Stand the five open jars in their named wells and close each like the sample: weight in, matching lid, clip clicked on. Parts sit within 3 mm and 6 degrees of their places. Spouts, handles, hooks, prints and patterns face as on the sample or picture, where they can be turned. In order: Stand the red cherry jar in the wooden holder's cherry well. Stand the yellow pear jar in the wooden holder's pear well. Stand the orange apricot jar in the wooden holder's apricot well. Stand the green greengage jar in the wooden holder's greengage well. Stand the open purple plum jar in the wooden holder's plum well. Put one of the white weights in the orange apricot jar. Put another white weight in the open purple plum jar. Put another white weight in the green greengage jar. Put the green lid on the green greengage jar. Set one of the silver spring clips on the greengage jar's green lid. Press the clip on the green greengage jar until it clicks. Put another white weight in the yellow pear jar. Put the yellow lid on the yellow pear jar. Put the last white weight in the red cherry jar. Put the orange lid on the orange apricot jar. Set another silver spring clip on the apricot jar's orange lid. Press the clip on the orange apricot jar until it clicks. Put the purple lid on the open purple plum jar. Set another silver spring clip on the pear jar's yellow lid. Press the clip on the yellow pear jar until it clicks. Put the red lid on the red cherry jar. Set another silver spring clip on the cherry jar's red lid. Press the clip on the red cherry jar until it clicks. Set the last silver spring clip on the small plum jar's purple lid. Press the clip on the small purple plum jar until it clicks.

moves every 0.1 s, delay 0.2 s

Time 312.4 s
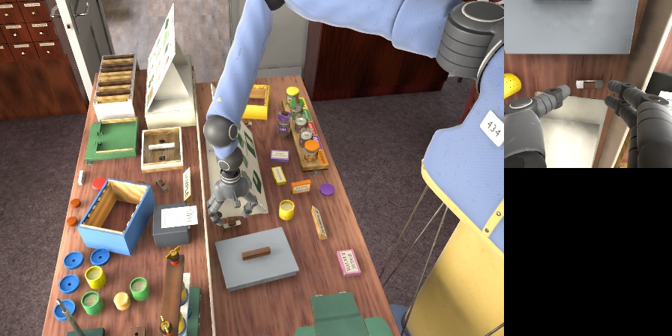C546 R482777465500600500402500480063t500457676i515543678m485542678e506628544

R500520499500494500500
R499517499
R499511499
R499508499
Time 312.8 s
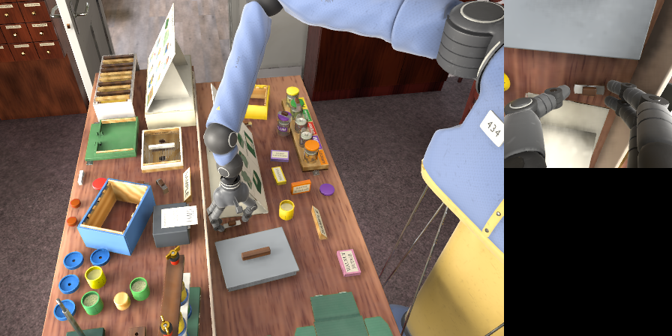C546 R482784465500600500404500472063t500457676i515543678m485542678e504632541

hold
R499502500
Rt500504500i500496500m500496500
Ri500495500m500495500
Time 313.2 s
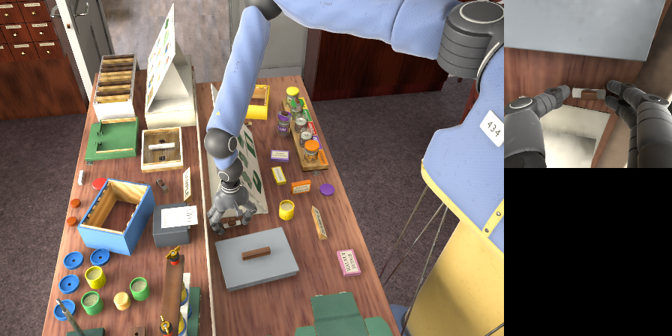C546 R482786465500600500404500472063t500457676i515543678m485542678e504633541

Rt500504500i500495500m500495500
Rt500504500i500495500m500495500
Rt500504500i500495500m500495500
Rt500499500i500499500m500499500
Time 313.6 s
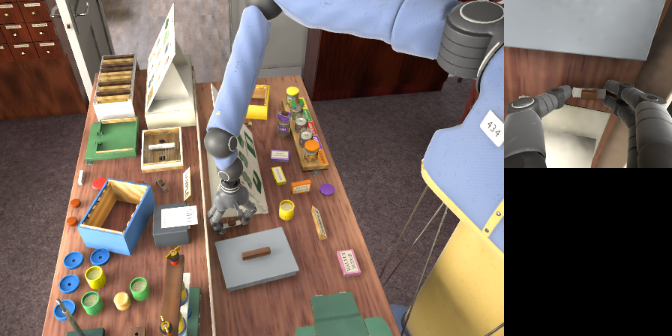C546 R482786465500600500404500472054t500461676i515538678m485537678e504633541

Rt500504499i500497499m500498499
Rt500509498i500494498m500495498
Rt500513497i500491498m500492498
hold
Ri500490498m500492499
